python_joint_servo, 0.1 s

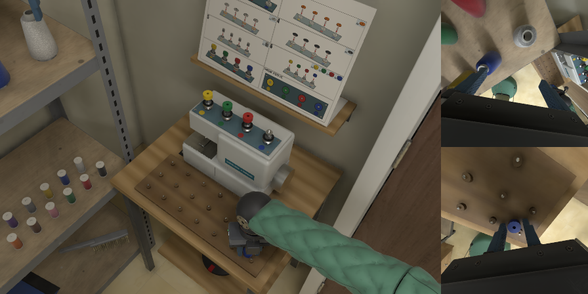R joints 99 76 -123 115 81 -67 42, 617 -496 728, 0 0 -100, -3 -100 0, 35. L joints 120 14 -104 64 -62 97 -132, 902 -10 1260, 0 0 -100, 0 -100 0, 110. Torso joints 586. Camera 178 -373 1715, 63 -6 -78, -7 -100 2
right.servo_j([1.733, 1.325, -2.147, 2.005, 1.412, -1.168, 0.732])
right.gripper.move(0.035)
left.servo_j([2.094, 0.252, -1.813, 1.125, -1.077, 1.694, -2.298])
left.gripper.move(0.110)
torso.move(0.586)

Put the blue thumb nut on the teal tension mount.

right.servo_j([1.731, 1.324, -2.147, 2.003, 1.413, -1.166, 0.731])
right.gripper.move(0.028)
